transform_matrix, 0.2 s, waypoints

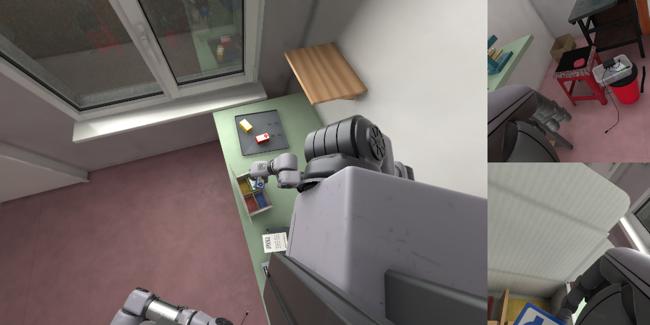R 176 -283 132, 3 5 -100, 99 13 4, 36, tips 23 -6 124, 21 50 122, 5 40 64, -11 40 66, -27 37 59. L 383 390 70, 8 4 -100, 92 -39 6, 96, tips 15 12 123, 26 -105 124, 5 -106 125, -16 -106 122, -40 -102 103. Base. Head -74 69. Camera 175 -54 924, 10 -35 -93, -96 -27 0
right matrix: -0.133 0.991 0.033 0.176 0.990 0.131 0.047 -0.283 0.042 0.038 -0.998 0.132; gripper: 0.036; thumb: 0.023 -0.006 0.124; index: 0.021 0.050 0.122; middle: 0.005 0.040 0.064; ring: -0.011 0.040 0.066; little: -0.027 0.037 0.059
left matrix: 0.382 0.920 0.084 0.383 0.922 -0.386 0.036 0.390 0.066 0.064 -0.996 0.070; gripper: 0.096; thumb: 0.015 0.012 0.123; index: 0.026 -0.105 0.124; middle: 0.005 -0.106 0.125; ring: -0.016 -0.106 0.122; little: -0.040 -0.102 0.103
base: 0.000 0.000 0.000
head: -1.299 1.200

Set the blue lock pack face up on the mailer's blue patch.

right matrix: -0.399 0.916 -0.048 0.160 0.913 0.401 0.079 -0.234 0.091 -0.012 -0.996 0.128; gripper: 0.021; thumb: 0.023 0.008 0.126; index: 0.020 0.038 0.115; little: -0.027 0.038 0.059
left matrix: 0.381 0.921 0.085 0.383 0.922 -0.385 0.036 0.390 0.066 0.064 -0.996 0.070
